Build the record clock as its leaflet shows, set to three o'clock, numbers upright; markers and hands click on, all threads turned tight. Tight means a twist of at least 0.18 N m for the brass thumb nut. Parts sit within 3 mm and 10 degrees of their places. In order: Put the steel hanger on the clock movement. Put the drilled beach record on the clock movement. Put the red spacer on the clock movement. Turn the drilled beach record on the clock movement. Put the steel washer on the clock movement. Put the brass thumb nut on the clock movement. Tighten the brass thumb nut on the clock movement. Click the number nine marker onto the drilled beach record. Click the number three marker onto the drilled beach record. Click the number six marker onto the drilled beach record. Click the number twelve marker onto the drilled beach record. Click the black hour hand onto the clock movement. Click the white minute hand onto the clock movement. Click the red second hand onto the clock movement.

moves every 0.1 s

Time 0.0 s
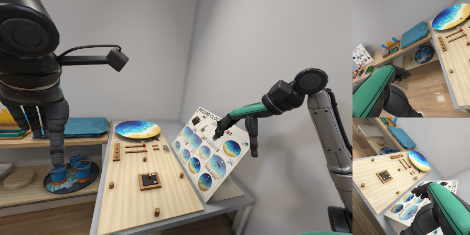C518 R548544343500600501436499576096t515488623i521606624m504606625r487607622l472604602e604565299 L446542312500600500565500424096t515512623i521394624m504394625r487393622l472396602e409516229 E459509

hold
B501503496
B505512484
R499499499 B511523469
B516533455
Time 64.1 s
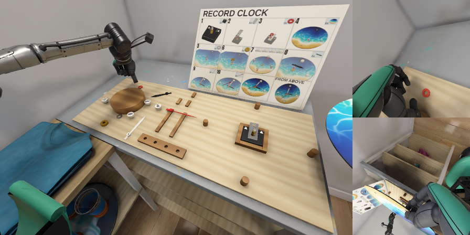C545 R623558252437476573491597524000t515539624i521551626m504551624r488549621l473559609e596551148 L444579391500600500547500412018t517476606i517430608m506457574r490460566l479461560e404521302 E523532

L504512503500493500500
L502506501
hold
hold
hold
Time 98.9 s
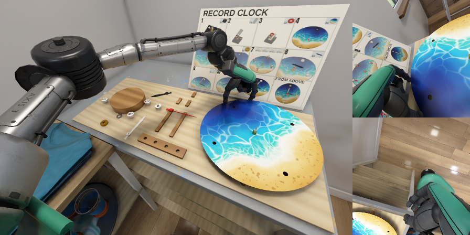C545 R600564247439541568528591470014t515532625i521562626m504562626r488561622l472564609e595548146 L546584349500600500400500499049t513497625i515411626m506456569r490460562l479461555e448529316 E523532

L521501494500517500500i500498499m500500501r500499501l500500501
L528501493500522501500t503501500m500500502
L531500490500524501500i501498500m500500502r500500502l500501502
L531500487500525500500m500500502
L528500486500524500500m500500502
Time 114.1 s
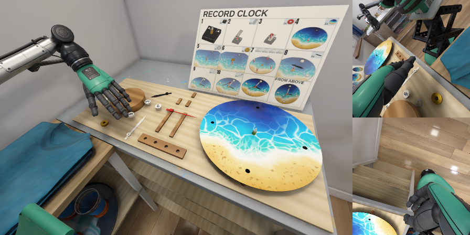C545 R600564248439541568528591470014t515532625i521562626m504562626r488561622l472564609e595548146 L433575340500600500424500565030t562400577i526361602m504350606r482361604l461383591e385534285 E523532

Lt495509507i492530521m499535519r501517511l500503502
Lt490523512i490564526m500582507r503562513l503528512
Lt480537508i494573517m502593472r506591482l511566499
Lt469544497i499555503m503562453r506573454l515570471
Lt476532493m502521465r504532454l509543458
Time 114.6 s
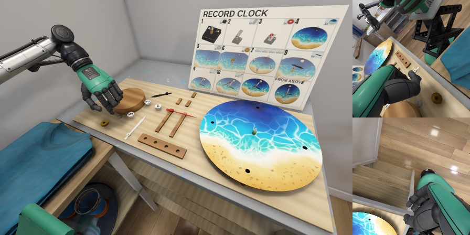C545 R600564248439541568528591470014t515532625i521562626m504562626r488561622l472564609e595548146 L433575340500600500424500565000t538435587i516438628m505453591r489455592l471451591e385534285 E523532

Lt484517495i500509498m501504487l506511470
Lt494505496i500503499m500501494r501502492l503501492
Lt497502498i500504499m500500495r500499495l501500496
L501504502t498502498i500504499
L503511506i500503499
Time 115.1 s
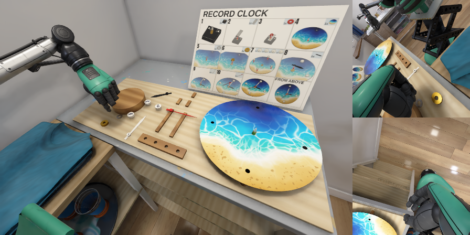C545 R600564248439541568528591470014t515532625i521562626m504562626r488561622l472564609e595548146 L433575341500600500424500565000t522454581i517450625m506456575r490460566l478462560e385534285 E523532

L505515509t499502500
L505516510
L504516509e506499509
L503515506500500501500
L502511504
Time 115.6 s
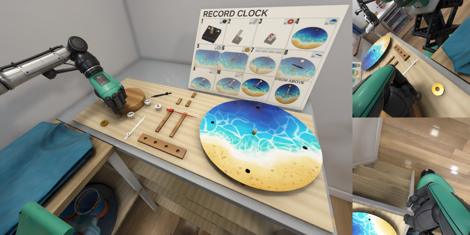C545 R600564248439541568528591470014t515532625i521562626m504562626r488561622l472564609e595548146 L436584345500600500424500565000t521456581i517452625m506456574r490460566l478462559e389534289 E523532

L501509501500500500500
L500507500
L500506500
L500504500
Li500501500
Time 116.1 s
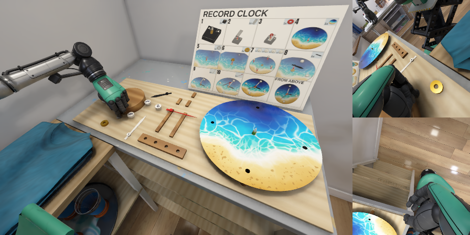C545 R600564248439541568528591470014t515532625i521562626m504562626r488561622l472564609e595548146 L436588346500600500424500565000t521456581i517453624m506456574r490460566l478462559e389535290 E523532

hold
Li500499500
L499502500
L498501498
L497501495i500499500
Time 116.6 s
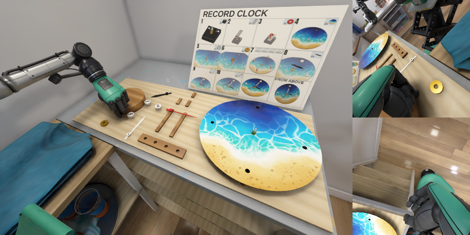C545 R600564248439541568528591470014t515532625i521562626m504562626r488561622l472564609e595548146 L436588346500600500424500565000t521456581i518454624m506456574r490460566l478462559e389535289 E523532

L497501494
L497501494i500499501
L497501493t500499500
L497501493i499496501
L497501493
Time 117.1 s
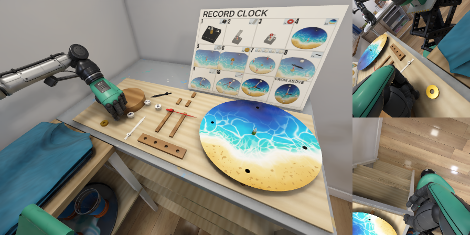C545 R600564248439541568528591470014t515532625i521562626m504562626r488561622l472564609e595548146 L434588342500600500424500565000t521456580i518456623m506456574r490460566l478462559e386535287 E523532

L497501494
L497501496
Li499495502
hold
hold
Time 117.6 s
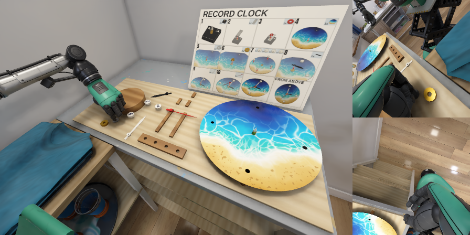C545 R600564248439541568528591470014t515532625i521562626m504562626r488561622l472564609e595548146 L434588341500600500424500565000t521456580i518454624m506456574r490460566l478462559e385535285 E523532

L500495499i499496501
L500488499
L500481499i500498501
L500480499i500503499
L500481500i500503499
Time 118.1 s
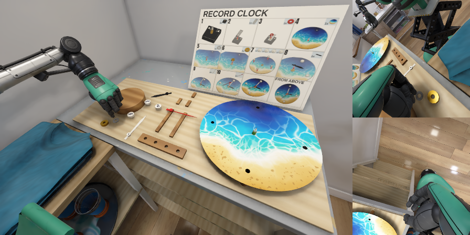C545 R600564248439541568528591470014t515532625i521562626m504562626r488561622l472564609e595548146 L434582340500600500424500565000t521456580i517450625m506456574r490460566l478462559e385534285 E523532

L500485500i500501500
L500491500i500501500
Li500499500
hold
Li500499500
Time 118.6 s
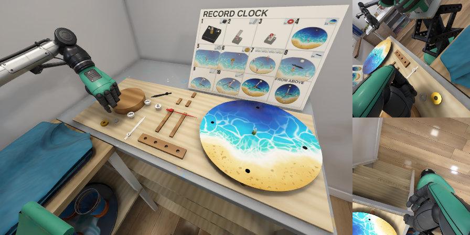C545 R600564248439541568528591470014t515532625i521562626m504562626r488561622l472564609e595548146 L434577340500600500424500565000t521456580i518454624m506456574r490460566l478462559e385534285 E523532

hold
Lt500500507i499489503
Lt498508528i497470505
Lt496531542i497456503
Lt495549533i499451497l501499500
Lt496546514i500466495
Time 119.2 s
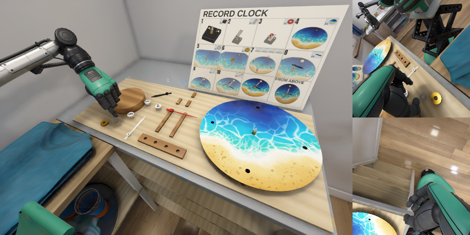C545 R600564248439541568528591470014t515532625i521562626m504562626r488561622l472564609e595548146 L434577340500600500424500565035t517484622i515412628m506456574r490460566l478461559e385534285 E523532

hold
hold
Lt500504499
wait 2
Lt500501500
L500500500t500493502i500502501
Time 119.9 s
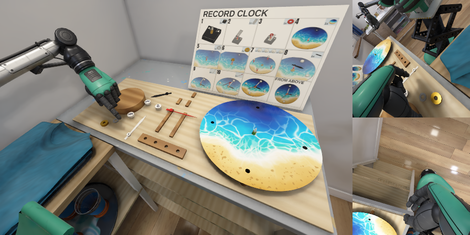C545 R600564248439541568528591470014t515532625i521562626m504562626r488561622l472564609e595548146 L434577340500600500424500565072t515512623i515394624m506456574r490460566l479461559e385534285 E523532

L502506501t500487502i500507502
L504513501t500485500i500511501
L504516501t500490497i500512501
L503515501t500492492i500511494
L502509501t501490485i500512487
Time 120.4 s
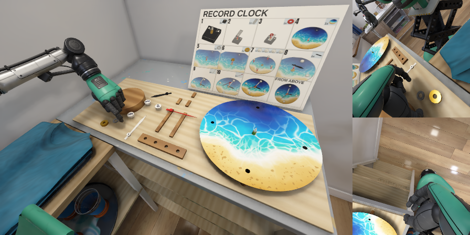C545 R600564248439541568528591470014t515532625i521562626m504562626r488561622l472564609e595548146 L435584341500600499424500565042t515492619i515413622m506456574r490460566l479461559e386534286 E523532

L501503500t501490485i501512483
Lt501490490i501510488
Lt500489496i501510495
Lt500497499i500501499
L499504499t500499500i500502500
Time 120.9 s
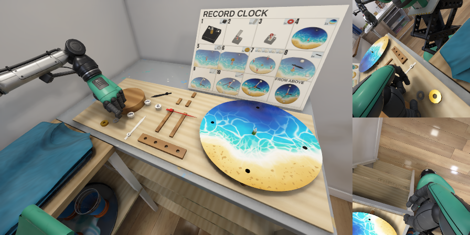C545 R600564248439541568528591470014t515532625i521562626m504562626r488561622l472564609e595548146 L435584341500600500424500565022t516479607i516426608m506456574r490460566l479461559e386535286 E523532

L498511498t500499500i500503500
L497514498
L498513499t500497500
L499511500t500498499i500502499m500500499
L500510500t501496499i501504499m500500497r500500497l500500497
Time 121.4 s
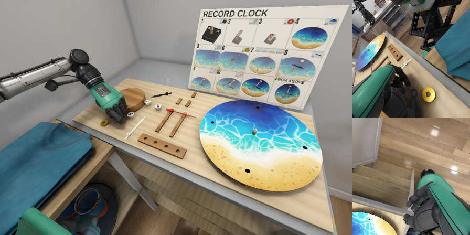C545 R600564248439541568528591470014t515532625i521562626m504562626r488561622l472564609e595548146 L434591340500600500424500565017t516476606i517431607m506456574r490460566l479461559e386536285 E523532

L500507500t500501500i500501500m500501500r500501500l501500500
L500503500t501501500i500499500m500500501r500500501l500500501
Li499498501
Li499497501
Lt500501501i500499502
Lt500496500i500504501
hold
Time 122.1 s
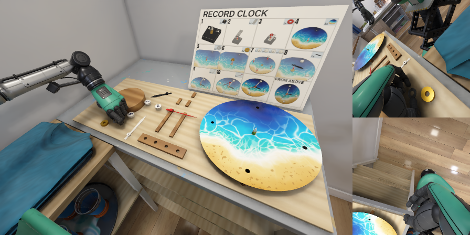C545 R600564248439541568528591470014t515532625i521562626m504562626r488561622l472564609e595548146 L435592340500600500424500565014t517474606i517433607m506456574r490460566l478461560e386536286 E523532

Lt500496500i500504501
Lt500497500i500505500
hold
Lt500497500i500505500
Li500504500
Lt500501500i500500501
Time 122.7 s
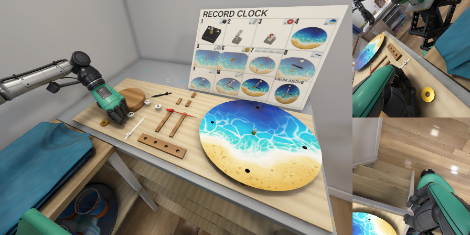C545 R600564248439541568528591470014t515532625i521562626m504562626r488561622l472564609e595548146 L435592340500600500424500565008t517470606i518437608m506456574r490460566l478461560e386536286 E523532

Lt500499499i500502499m500500499r500500499l501500499
Lt501498498i501503498m500500497r500500497l501500497
Lt501497499i501505499m500500497
Lm500500497r500500497l500500497
Lm500500497r500500497l500500498
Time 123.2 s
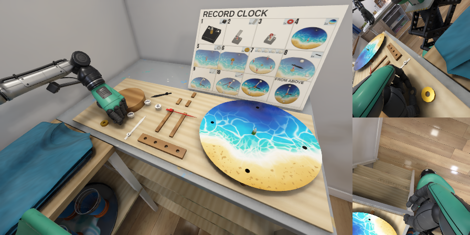C545 R600564248439541568528591470014t515532625i521562626m504562626r488561622l472564609e595548146 L435592340500600500424500565007t518469606i518437608m506456570r490460563l479461556e386536286 E523532

Lm500500497r500500497l500500498
Lm500500497r500500497l500499498
L499495500
L499484500m500500497r500499498l500499498
L500473500
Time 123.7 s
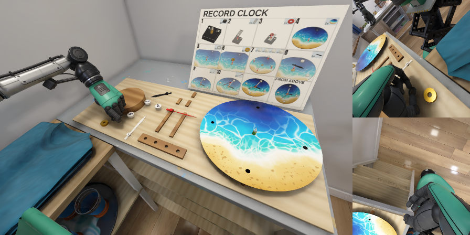C545 R600564248439541568528591470014t515532625i521562626m504562626r488561622l472564609e595548146 L435589340500600500424500565007t518469607i518438608m506456566r490460559l479459553e386535285 E523532

L500466499
L509467497t499498499i500503498r499499499
L524471494t499499499m500500501r499499501l500500501
L538481491t500499499m500500502e506494509
L548491488r500500502
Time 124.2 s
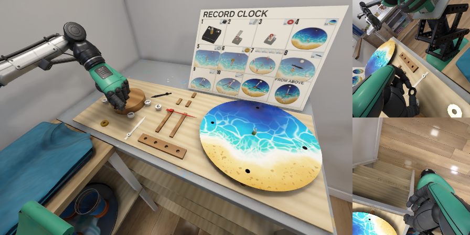C545 R600565248439541568528591470014t515532625i521562626m504562626r488561622l472564609e595548146 L447574338499600500424499565007t518470607i518438608m506456566r490458559l478459554e387533287 E523532

L552498487m500500502l501501501
L553501486
L553500486t500498499
L554499486e517497518
L554500486t500497498i501504498m500500499r500500499l500499499e521496520
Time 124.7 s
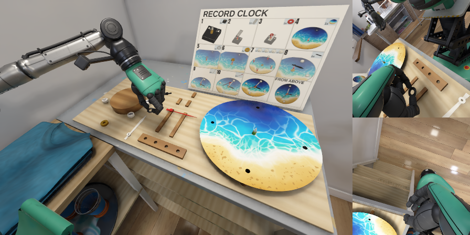C545 R600564247439541568528591470014t515532625i521562626m504562626r488561622l472564609e595548146 L476573330499600500424499565007t518470607i518438608m506456568r490458560l479460554e395532296 E523532

L554500487500500499500t500496498i501505498m500499498r500499498e525497521
L554499487l500499498e528497521
L554500486m500500498r500499498e531498521
L554501486e533499520
L554500487e537498519
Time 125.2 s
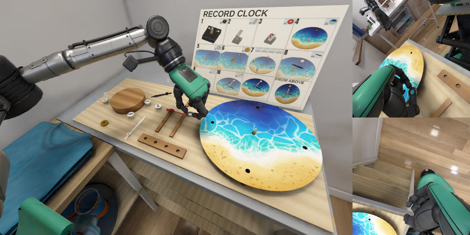C545 R600564248439541568528591470014t515532625i521562626m504562626r488561622l472564609e595548146 L505573322499600500424499566008t518469607i518438608m506456565r490457558l478459552e412530308 E523532

L554500487e537497516
L554499486e540496514
L553499486e543497512
L553500487500500499500e544498509
L549503488e542500506
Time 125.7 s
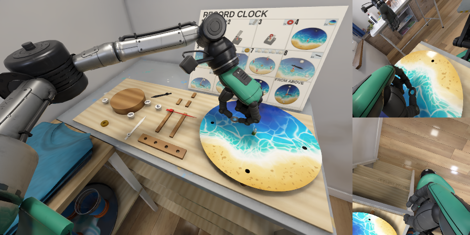C545 R600565248439541568528591470014t515532625i521562626m504562626r488561622l472564609e595548146 L534573315499600500425500566007t518469607i518438608m506456565r490457558l478459552e435529315 E523532

L541507490e535501503
L530511493
L520513496
L511511498
Lt500497498i501504498
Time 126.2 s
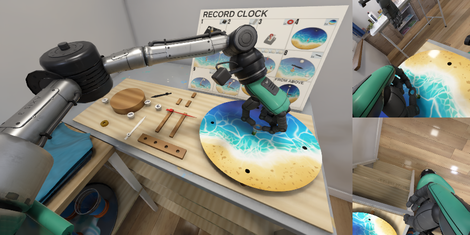C545 R600565248439541568528591470014t515532625i521562626m504562626r488561622l472564609e595548146 L546578312499600500424500566007t518469607i518438608m506456565r490457558l478459552e449531316 E523532

Lt500498499m500500502r500501501l500500501
Lr500501502l501501502
Lm500500502
L500500501
L499500503
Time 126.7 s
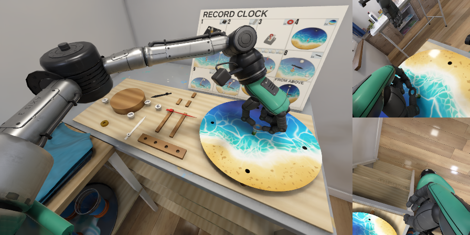C545 R600565248439541568528591470014t515532625i521562626m504562626r488561622l472564609e595548146 L546579312500600500424500565008t518470607i518438608m506456567r490458560l479460554e449531316 E523532

L499500503
hold
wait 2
L500504500
L500509500
L500511500
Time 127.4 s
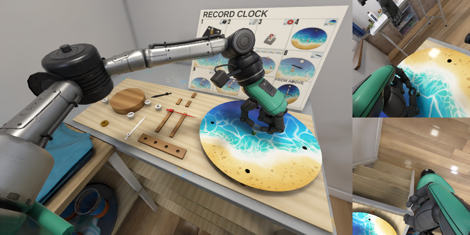C545 R600565248439541568528591470014t515532625i521562626m504562626r488561622l472564609e595548146 L546581313500600500424500565008t518470607i518438608m506456567r490458560l479460554e449532316 E523532

L500511500
L500507499
hold
L500500499
L501500500
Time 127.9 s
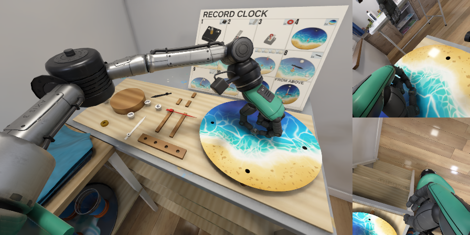C545 R600565248439541568528591470014t515532625i521562626m504562626r488561622l472564609e595548146 L546584313500600500424500566008t518470607i518438608m506456567r490458560l479460554e449534316 E523532

L501501501
L500501502
L499501501
L498500500
L498500499
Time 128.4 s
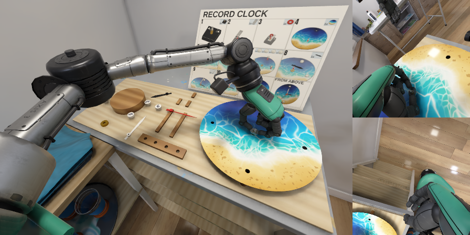C545 R600565248439541568528591470014t515532625i521562626m504562626r488561622l472564609e595548146 L546584313500600500424500566008t518470607i518438608m506456567r490458560l479460554e449534316 E523532

L500500498
hold
L501500499
L501500500
L501500501
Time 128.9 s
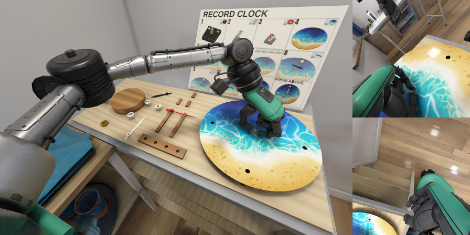C545 R600565248439541568528591470014t515532625i521562626m504562626r488561622l472564609e595548146 L546585313500600500424500566008t517470607i518438608m506456567r490458560l479460554e449534316 E523532

L499500501
hold
L499500500
L500501499t500497498i500503499m500500501r500500501l500500501
hold
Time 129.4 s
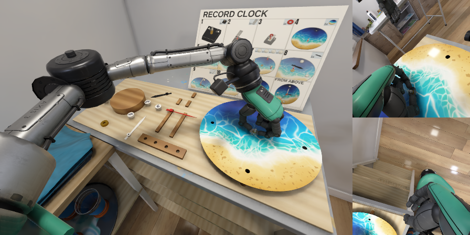C545 R600565248439541568528591470014t515532625i521562626m504562626r488561622l472564609e595548146 L546585313500600500424500565008t518470607i518438608m506456567r490458560l479460554e449534316 E523532

hold
hold
L500503500
L500505500
L500504500e500498500
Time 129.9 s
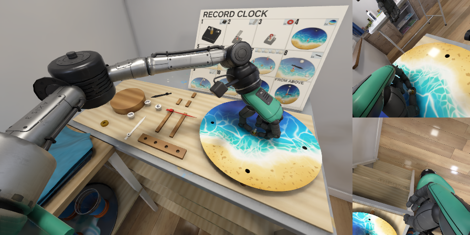C545 R600565248439541568528591470014t515532625i521562626m504562626r488561622l472564609e595548146 L546586313500600500424500565007t518469607i518438608m506456568r490458561l479460555e449535316 E523532

hold
hold
Lt500498499
Lt500499500i500501500
Lt500501500i500499500
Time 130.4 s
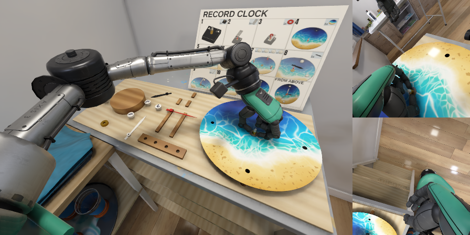C545 R600565248439541568528591470014t515532625i521562626m504562626r488561622l472564609e595548146 L546586313500600500424500565007t518469607i518438608m506456568r490458561l479460555e449534316 E523532

Lt500502500i500498500
Lt500502500i500497500
Lt500503500i500496500
Lt499505500i499493500m500500501r500500501l500500501
Lt499506500i498492500m500500503r500500502l500500502
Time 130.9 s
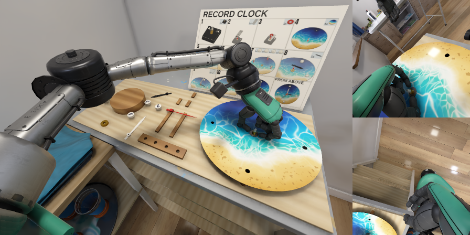C545 R600565248439541568528591470014t515532625i521562626m504562626r488561622l472564609e595548146 L546586313500600500424500565012t518473607i518434608m506456568r490458561l479460555e449534316 E523532

Li498493500m500500505l500501503
Li499495500r500500502
Lm500500503r500500502l501501502
hold
Lt500498499i500501500r500501502
Lt500495499i500504499m500500497r500501499l500499498
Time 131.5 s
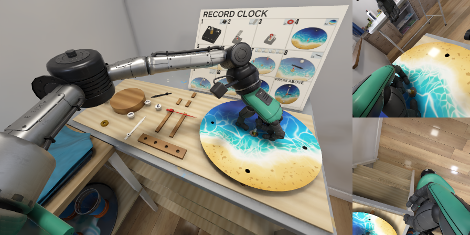C545 R600565248439541568528591470014t515532625i521562626m504562626r488561622l472564609e595548146 L546586313500600500424500565021t517477606i516426607m506456574r490459565l479461559e449534316 E523532

Li501505499r500500497l500500497
L500498500m500500497l501500497
L500489500m500500497r500500497l501499498
L499479500t500504500i499498501m500500503r500500502l500500503
L495471500r500500502l500500504
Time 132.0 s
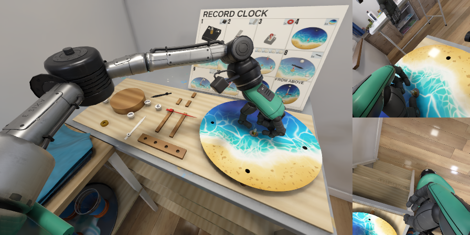C545 R600564248439541568528591470014t515532625i521562626m504562626r488561622l472564609e595548146 L546583313500600500424500566014t517473606i517431606m506456570r490459561l479460555e449532316 E523532

L488469502t500504501m500500504l500500503
L471479506r500500502l500500501e473490499
L455491510e459495497
L448497511e453501494
L447499511r500501501e454503491
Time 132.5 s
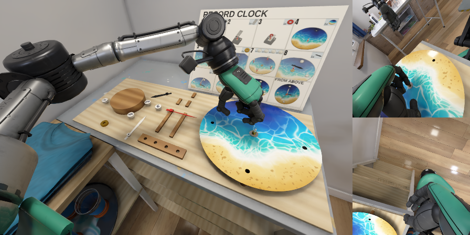C545 R600565248439541568527591470014t515532625i521562626m504562626r488561622l472564609e595548146 L532573316500600500424500565020t517477607i517429607m506456574r490459565l479461559e432529315 E523532

L447501511e455504488
L447500511e456503485
L447500511e459503483
L446501511e462503481
L446500511e464503479
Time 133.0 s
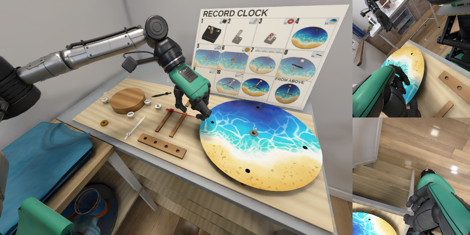C545 R600564248439541568527591470014t515532625i521562626m504562626r488561622l472564609e595548146 L500573323500600500424500565020t517477607i517429607m506456574r490460566l479461559e409530306 E523532

L446500511e466503477
L447501511e470503477
L447501511e472502476
L446501511500500501500
L446500512
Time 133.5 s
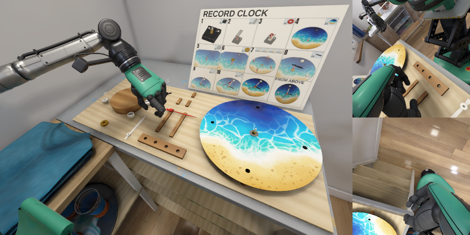C545 R600564248439541568527591470014t515532625i521562626m504562626r488561622l472564609e595548146 L471573328501600500424500565020t517477607i517429607m506456574r490460566l479461559e393532294 E523532

L447500512
L447501511
L446501511
L447501511
L452506510
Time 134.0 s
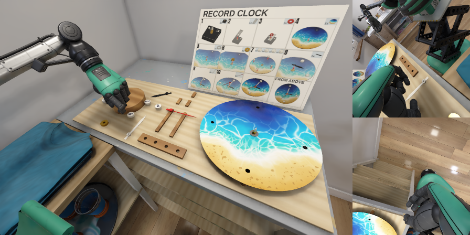C545 R600564248439541568528591470014t515532625i521562626m504562626r488561622l472564609e595548146 L445573334501600500424500565020t517477607i517429607m506456574r490460566l479461559e384533283 E523532

L458512509
L469516507
L480518504
L487518503
L492517502
